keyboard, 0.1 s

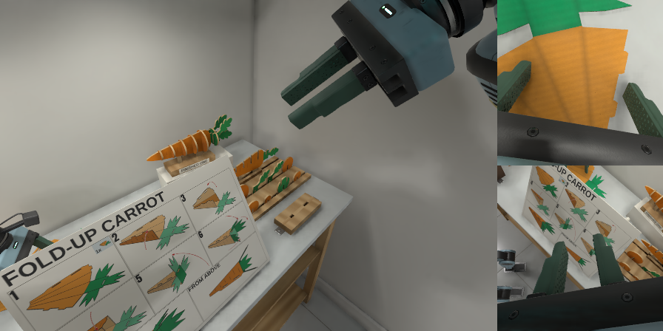R 55 103 255, -72 69 12, -12 -29 95, 30. L -478 545 316, 36 92 14, 38 -1 -93, 105. Base. Camera 1351, 0 59 81, 100 0 0

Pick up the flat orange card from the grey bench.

L> f4
